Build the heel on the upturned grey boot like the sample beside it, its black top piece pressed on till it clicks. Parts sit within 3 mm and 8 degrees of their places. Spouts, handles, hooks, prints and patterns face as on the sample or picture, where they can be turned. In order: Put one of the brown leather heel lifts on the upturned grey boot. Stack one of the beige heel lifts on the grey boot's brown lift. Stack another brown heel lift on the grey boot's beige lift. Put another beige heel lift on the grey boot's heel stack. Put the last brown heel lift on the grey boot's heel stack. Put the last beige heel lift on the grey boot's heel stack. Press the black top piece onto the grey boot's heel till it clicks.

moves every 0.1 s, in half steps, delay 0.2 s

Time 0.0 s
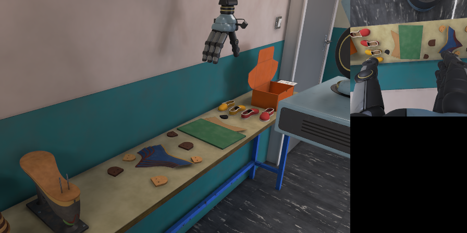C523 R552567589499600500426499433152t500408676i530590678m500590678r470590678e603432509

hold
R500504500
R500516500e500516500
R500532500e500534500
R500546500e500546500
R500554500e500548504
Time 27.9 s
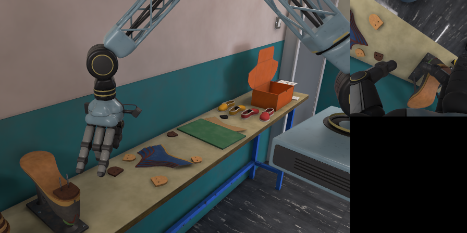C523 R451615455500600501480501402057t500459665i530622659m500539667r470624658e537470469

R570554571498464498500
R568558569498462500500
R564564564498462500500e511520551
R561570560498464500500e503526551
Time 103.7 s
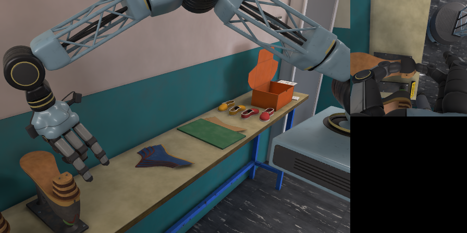C523 R427607431521595521580496440032t500470658i530595676m500525660r470595676e513496456

R491522485
R496514498
hold
hold
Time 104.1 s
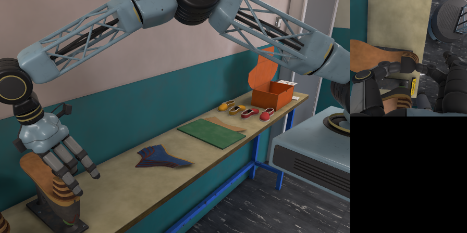C523 R423612425520595522580497440032t500470658i530595676m500525660r470595676e508503450

R502500500
hold
hold
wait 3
R502498500
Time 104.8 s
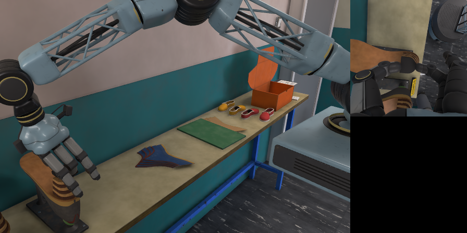C523 R423613425520596522580497440032t500470658i530595676m500526660r470595676e508503450

R502498500502500498500
R502502500
R500508500
R500510500
R500510500
R502510498
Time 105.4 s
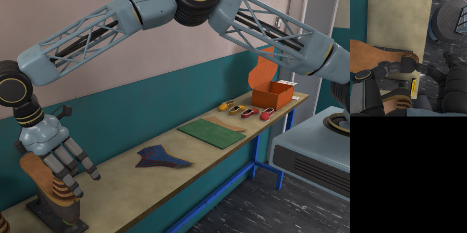C523 R423613425521595523580497440032t500470658i530595676m500526660r470595676e508504450

R502512500
R502508500
R500504500
hold
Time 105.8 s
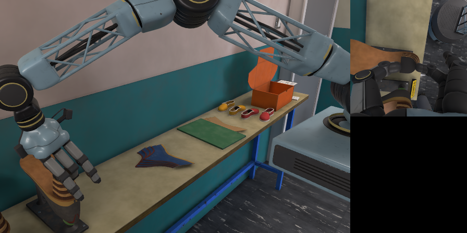C523 R423615425521595523580497440032t500470658i530595676m500526660r470595676e507505450

hold
R500504500
R500508500m500488495r500499500
R500512500
R500516500
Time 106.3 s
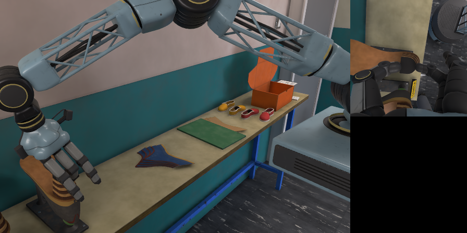C523 R423616425521595523580497440032t500470658i530595676m500526660r470595676e507505450

R500520500
R500524500
R500528500
R498532498m500489497
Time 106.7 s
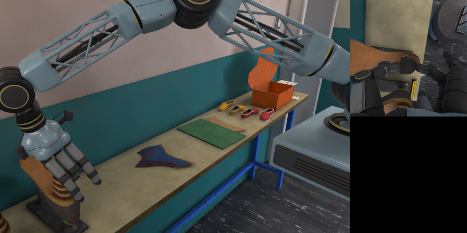C523 R423617425520595522580497440033t500470657i530595676m500526659r470594676e507506450

R498534498
R498536498
R500540498500500498500
R498502500
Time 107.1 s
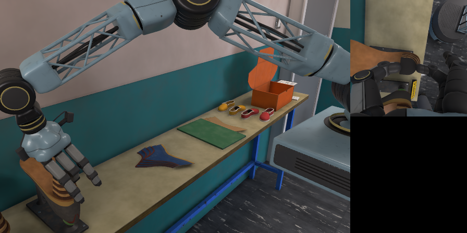C523 R423617425520595522580497440034t500470656i530595676m500527657r470594676e507506450

R498500498
hold
hold
hold
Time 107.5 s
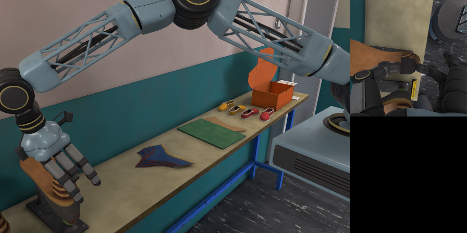C523 R423617425520595522580497440033t500470657i530595676m500527659r470594676e507506450

hold
R502502498
R502496498
R502494498
R500492498
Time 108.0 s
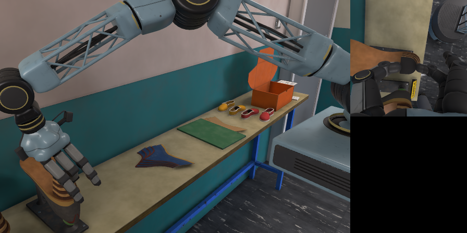C523 R423617425521595522580497440033t500470657i530595676m500526659r470594676e507506450

hold
R500494500
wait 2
Rt500506498m500492497
Rt500502499m500497499
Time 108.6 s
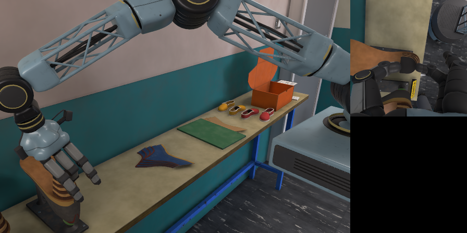C523 R423616425521595522580496440032t500470658i530595676m500526660r470594676e507506450

R500492500t500499500m500501500
R502484500
R502470500t500498500m500501500
R502456498t500498500i500504498m500503500r500504498
R507434495t500495500i500515492m500506500r500517491
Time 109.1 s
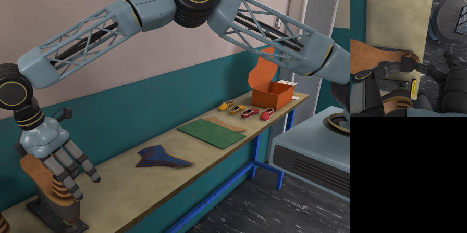C523 R423614425521595522580497440033t500470658i530595676m500526660r470594676e508505450

R513418489t500492503i500517491m500509502r500520489
R524416482t500490508i500521487m500511507r500517490
R528426477t500488513i500517488m500512512r500516489
R528444475i500512491m500509511
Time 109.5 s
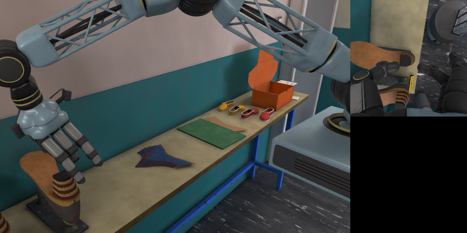C523 R425599423520595522580497440045t500464659i530609669m500533661r470610668e511498449

R524462478i500507494r500508493
R513482487r500503497
R504494496t500497502i500502498r500502498
Rt500500499
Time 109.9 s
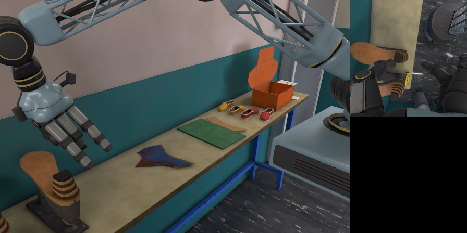C523 R430589418520595522580497441067t500454672i530623658m500544673r470622659e517489448

Rt500502498
hold
hold
hold
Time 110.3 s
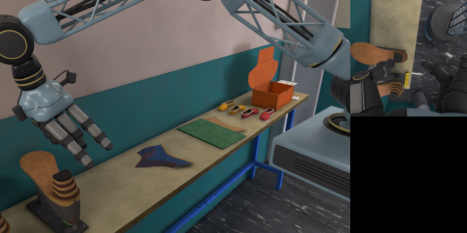C523 R430589418521595522580497440067t500453672i530624657m500544674r470625657e517488448

hold
hold
hold
hold
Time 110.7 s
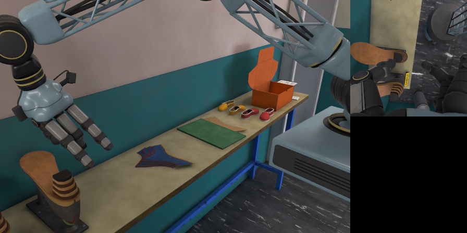C523 R430589418521595522580496440066t500454671i530624657m500544674r470625657e517488448

hold
hold
hold
hold
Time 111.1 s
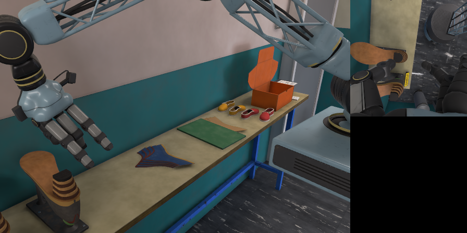C523 R430589418521595522580496440066t500454671i530624657m500544674r470625657e517488448

done
